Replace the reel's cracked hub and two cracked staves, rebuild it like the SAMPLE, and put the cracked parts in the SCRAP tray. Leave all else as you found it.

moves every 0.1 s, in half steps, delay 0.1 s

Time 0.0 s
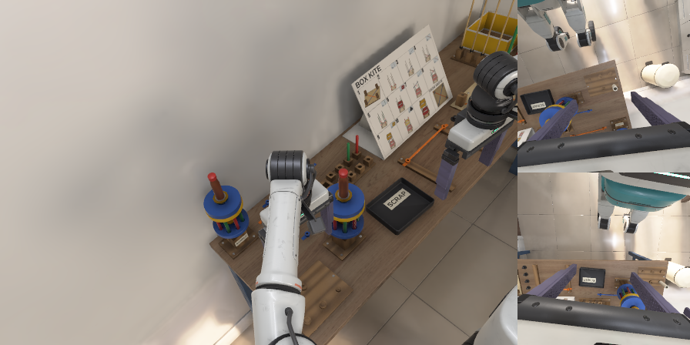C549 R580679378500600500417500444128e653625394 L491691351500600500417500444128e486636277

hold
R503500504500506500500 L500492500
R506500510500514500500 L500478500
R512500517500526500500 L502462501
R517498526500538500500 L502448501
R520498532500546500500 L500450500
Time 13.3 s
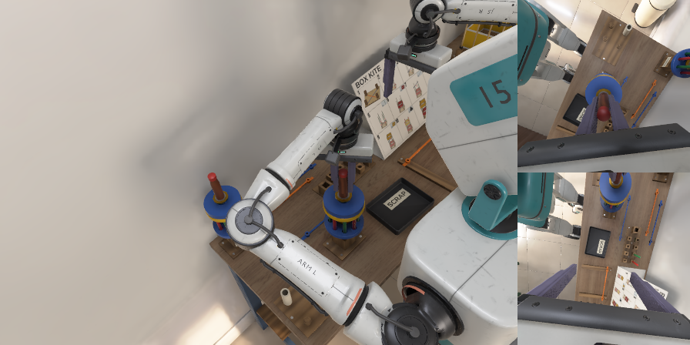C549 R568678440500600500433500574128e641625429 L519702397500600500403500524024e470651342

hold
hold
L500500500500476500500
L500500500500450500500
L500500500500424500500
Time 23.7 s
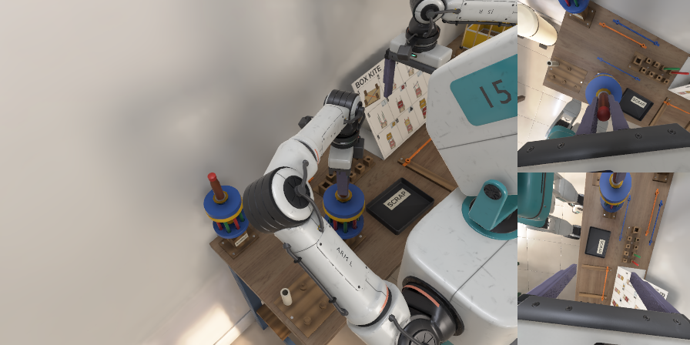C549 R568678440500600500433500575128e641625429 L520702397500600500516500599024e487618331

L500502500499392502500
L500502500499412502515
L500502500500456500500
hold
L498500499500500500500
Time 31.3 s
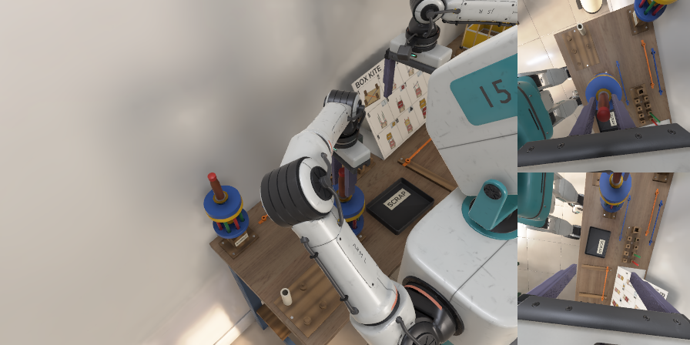C549 R568678440500600500433500575128e641625429 L520701397500600500448500585038e495612329

L500500500500586500500
L500502500500604500500e467526509
L500500500500608500500
L500500500500608500500
L500500500500608500500
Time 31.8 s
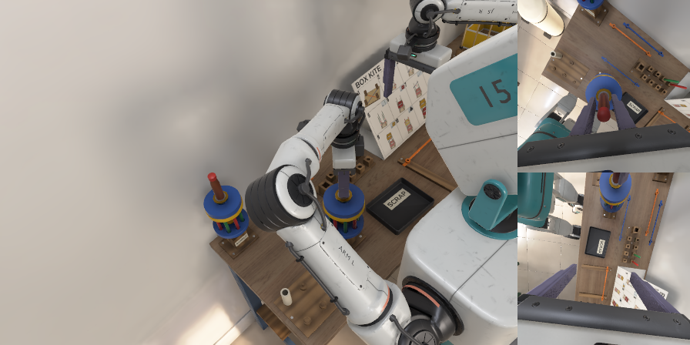C549 R568678440500600500433500574128e641625429 L520701397500600500519500598038e487618331

L500500500500608500500
L500500500500608500500e476530508
L500502500500608500500
L500500500500608500500
L500500500500608500500
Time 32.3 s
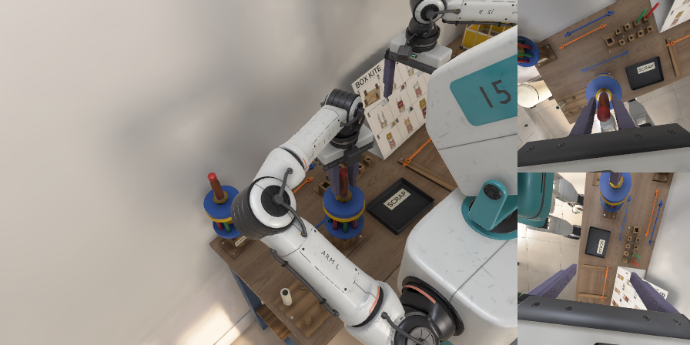C549 R568678440500600500433500575128e641625429 L520701397500600500594500535038e480627334

L500500500498608499500e484526510
L500500500498608499500
L500500500500608500500
L500502500500608500500
L500500500500610500500e489524508
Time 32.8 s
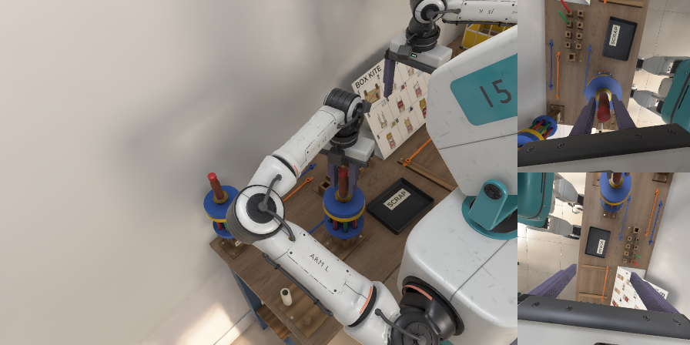C549 R568678440500600500433500574128e641625429 L520701397500600500572500431038e474636337

L500500500500610500500
L500500500500608500500
L500502500498608499500
L500500500498608499500e496520509
L502500501500608500500
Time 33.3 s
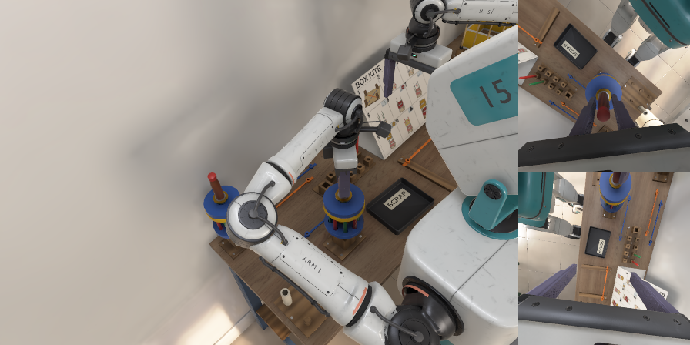C549 R568678440500600500433500574128e641625429 L519701397500600500488500401038e472642339

L502500501500608500500
L501502498500608500500
L498500499500608500500e497518507
L500500500500608500500
L502500501500604500462
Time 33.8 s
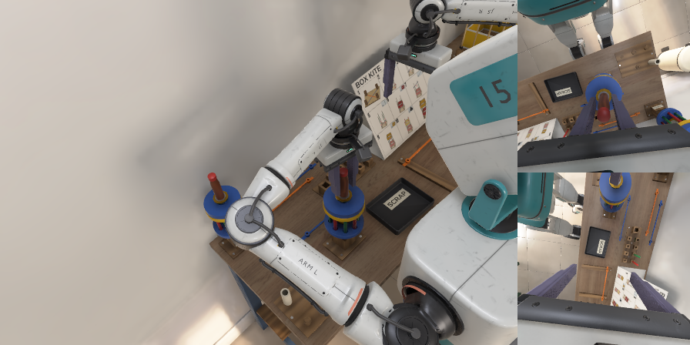C549 R568678440500600500433500575128e641625429 L519701397500600500409500459038e471648341

L500500500500584500500
L498500499500556500500
L500500500499528502500
hold
hold
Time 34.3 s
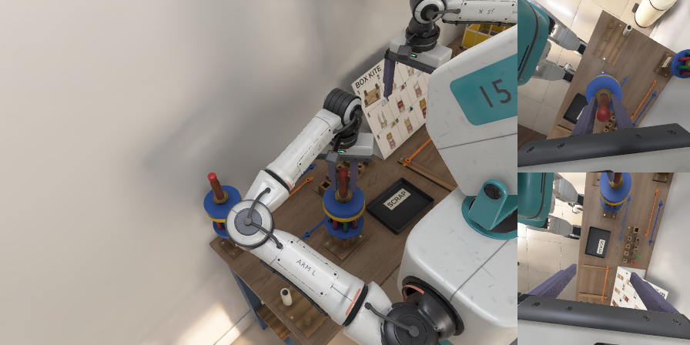C549 R568678440500600500433500574128e641625429 L520701397500600500403500523024e471652343

L500500500500500500500
hold
hold
L500500500500476500500
L500500500500450500500e500486491
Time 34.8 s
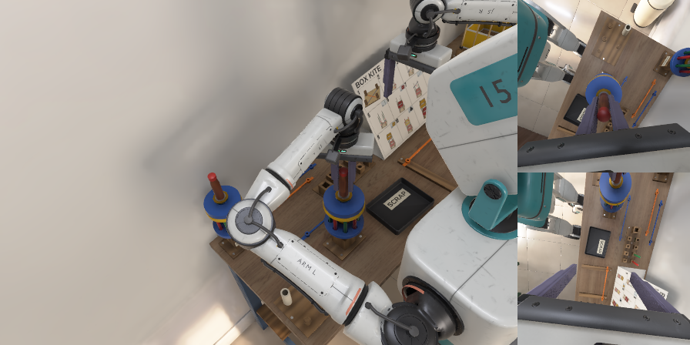C549 R568678440500600500433500575128e641625429 L520701397500600500402500521024e471652343

L500500500500424500500
L500500500500402500500
L500500500500394500500
L498500499500392500500
L498500499500392500500e503474488
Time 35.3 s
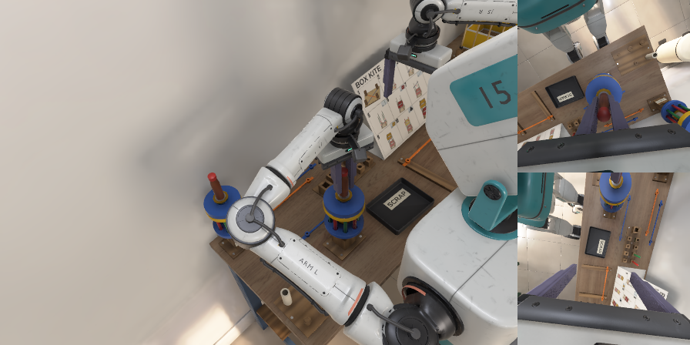C549 R568678440500600500433500574128e641625429 L520701397500600500418500443024e471647341

L500500500500392500500
L500500500499392502500
L500500500499392502500
L500500500500392500500e510470489
L498500499500392500500
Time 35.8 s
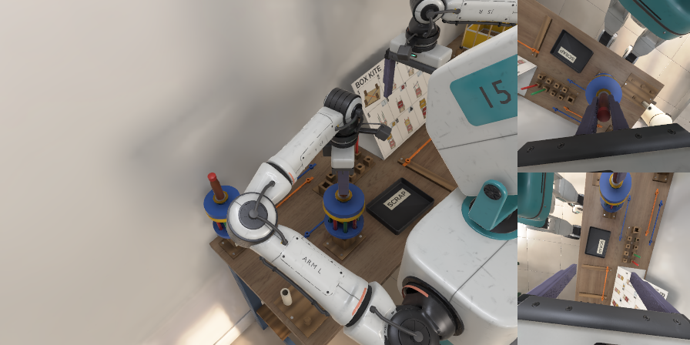C549 R568678440500600500433500574128e641625429 L520701397500600500495500400024e472642339

L498500499499392502500
L500500500499392502500
L500500500499392502500
L498500499499392502500e516470490
L499500497500392500500
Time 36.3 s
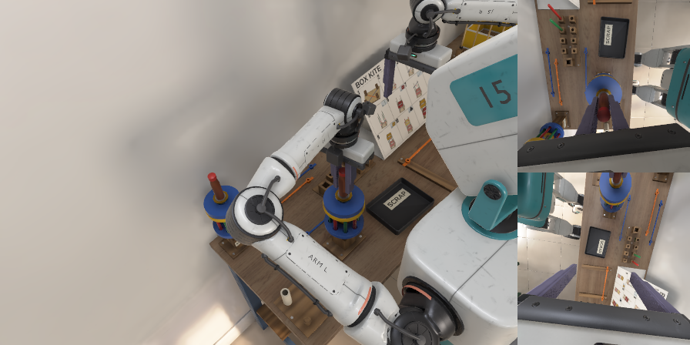C549 R568678440500600500433500575128e641625429 L520701397500600500583500444024e475635336

L501500498500392500500
L500500500499394502500e521468493
L500500500497392501500
L500500500498392499500
L501500498500392500500e527468491
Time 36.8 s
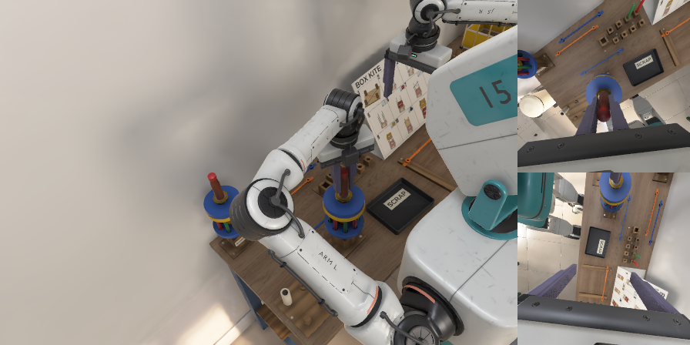C549 R568678440500600500433500574128e641625429 L520701397500600500591500541024e480626333

L500500500500392500500
L500500500500394500500
L500500500500394500500
L500500500499392502500e540466490
L500500500499392502500
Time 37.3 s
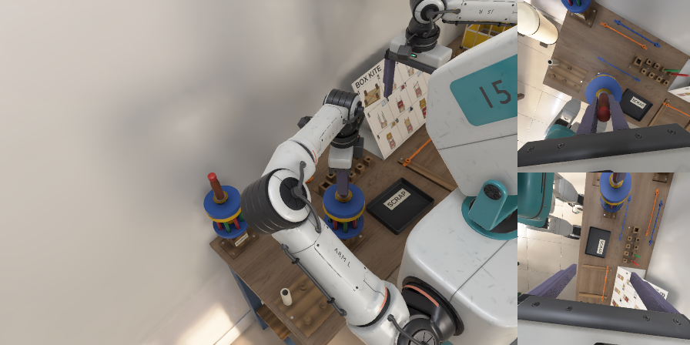C549 R568678440500600500433500575128e641625429 L520701397500600500503500600024e489616330

L500498500500400500500
L499492502500438500500
L500488500500478500500
hold
hold
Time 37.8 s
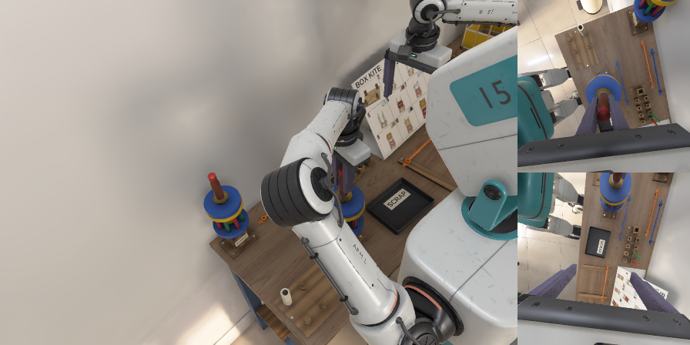C549 R568678440500600500433500575128e641625429 L520700397500600500447500585024e495612329

hold
L500486500500506500500
L498472499500512500500
L491466491500522500500
L479468479500528500500
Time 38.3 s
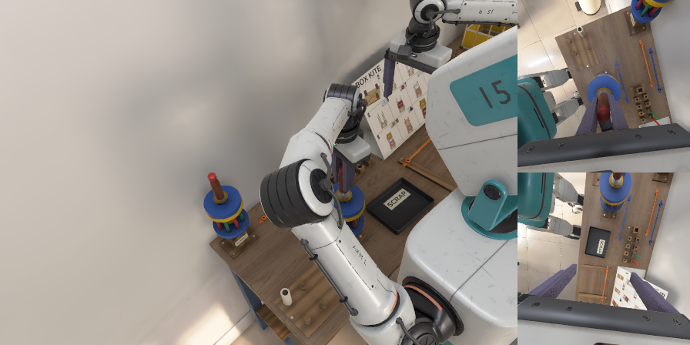C549 R568678440500600500433500574128e641625429 L520697397500600500451500587024e494612328

L465484463500532500500
L454502449500534500500
L446512441500534500500
L445514443498534499500
L450518447497536501500
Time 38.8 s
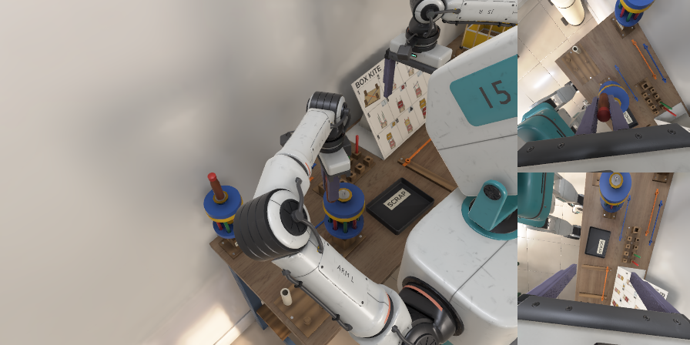C549 R568678440500600500433500574128e641625429 L509694386500600501479499598024e484614316

L455526452499536502500e447538454
L457534455499534502500e447544459
L460542459498534499500e456542461
L465552463498534499500
L469560467500534500500
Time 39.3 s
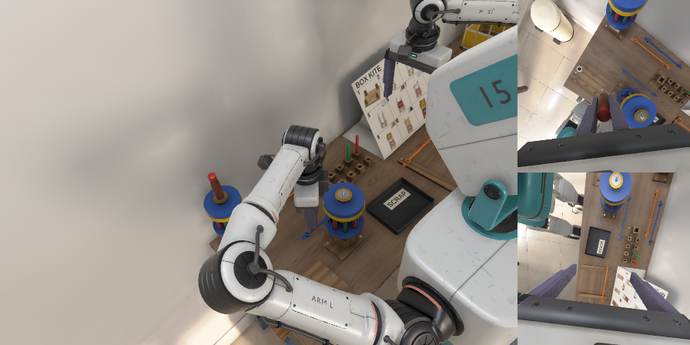C549 R568678440500600500433500575128e641625429 L496703372501600500516500599024e468627301

L473564469500536500500
L474568472499536502500
L476570475499534502500e468552483
L479572479500534500500e469556485
L484572483500534500500e474552490
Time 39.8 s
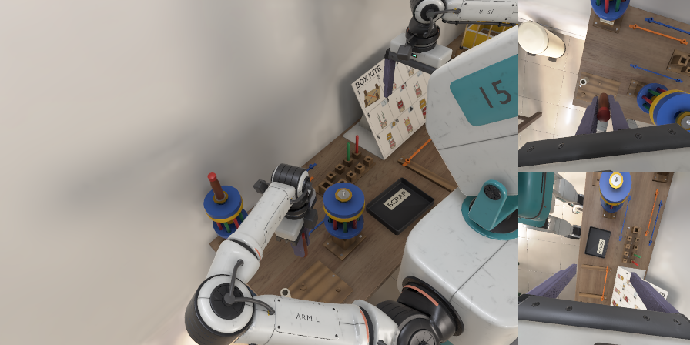C549 R568678440500600500433500575128e641625429 L489722364500600499547500588024e460640296

L488572488500534500500e477556498
L495570493500532500500
L497566496502528501500
L498548499502522501500
L500530500500514500500
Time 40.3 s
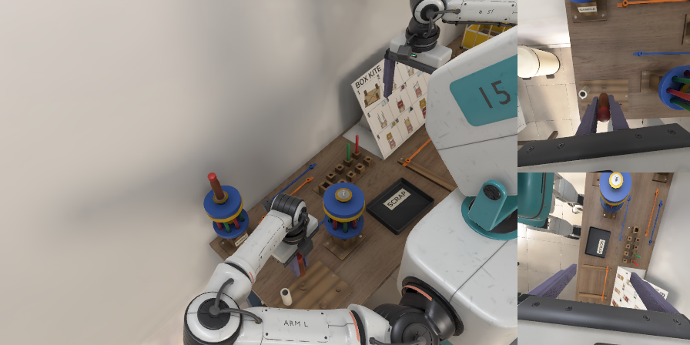C549 R568678440500600500433500574128e641625429 L486739362500600499570500572024e456650297

L500514500500506500500
hold
hold
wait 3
L499498502
hold
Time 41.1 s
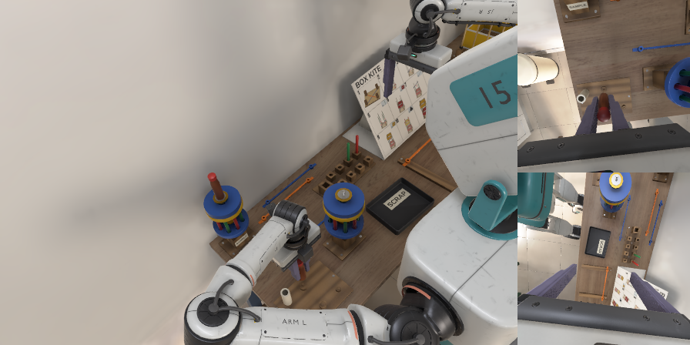C549 R568678440500600500433500574128e641625429 L486743362500600500574500567024e455652298

hold
hold
L499518502e496514505
L499536502e490532506
L499548502
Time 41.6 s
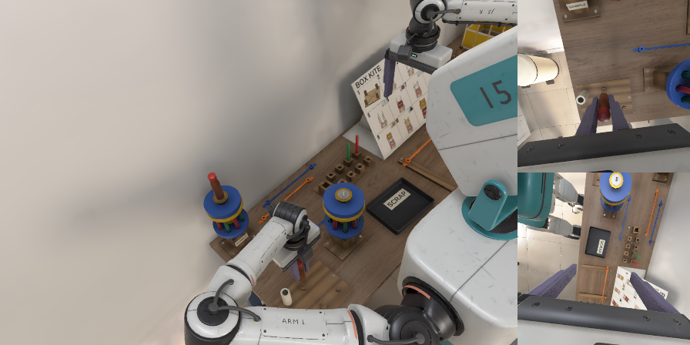C549 R568678440500600500433500574128e641625429 L486746362500600500574500567024e455653298

L499550502
L500542500
L500530500
L500522500
L500518500e497516501
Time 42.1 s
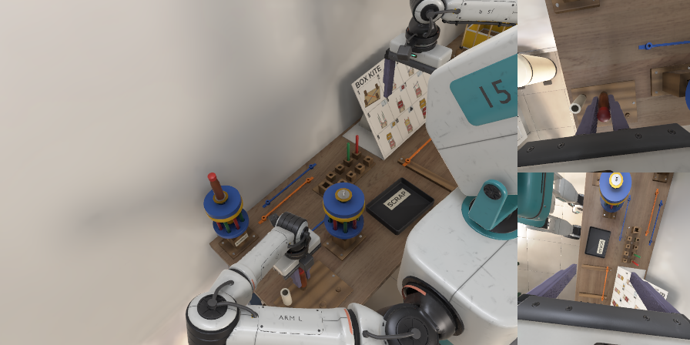C549 R568678440500600500433500574128e641625429 L486757362500600500574500567024e454659301

L500514500e496520498
L500512500e496520498
hold
L500502500
hold
